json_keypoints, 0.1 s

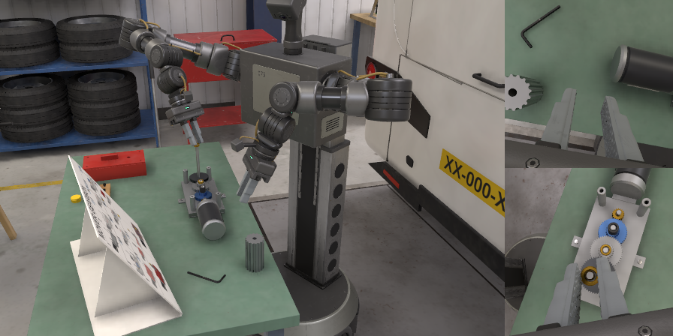R 417 -81 1027, 0 53 -85, 100 0 0, 17. L 523 254 1006, 37 -21 -90, -50 -87 0, 27. Base. Camera 1262 1070 1633, -62 -65 -45, -72 69 -1
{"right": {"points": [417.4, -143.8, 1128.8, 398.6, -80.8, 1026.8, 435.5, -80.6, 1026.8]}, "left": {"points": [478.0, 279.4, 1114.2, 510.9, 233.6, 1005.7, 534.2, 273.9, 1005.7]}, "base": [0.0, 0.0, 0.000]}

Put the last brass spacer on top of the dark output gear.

{"right": {"points": [417.7, -144.2, 1105.3, 407.2, -81.2, 1003.2, 427.5, -81.1, 1003.2]}, "left": {"points": [478.1, 279.3, 1114.2, 511.0, 233.5, 1005.7, 534.3, 273.8, 1005.7]}}
